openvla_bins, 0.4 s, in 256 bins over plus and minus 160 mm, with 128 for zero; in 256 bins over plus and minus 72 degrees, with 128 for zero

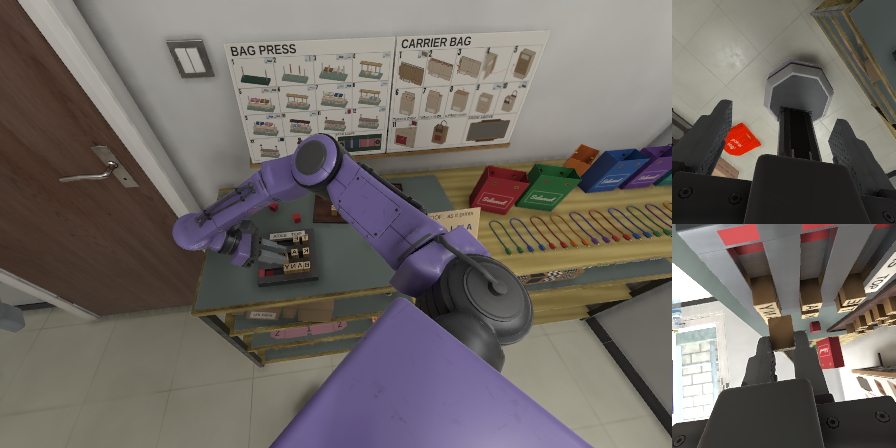R -150 82 685, 75 31 58, -16 -77 62, 21. L -394 131 254, 0 63 78, 69 -56 46, 94. Head -46 51. Camera 686, 0 -63 -78

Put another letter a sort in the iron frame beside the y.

125 132 128 128 129 129 0 128 128 128 128 128 128 255 128 128
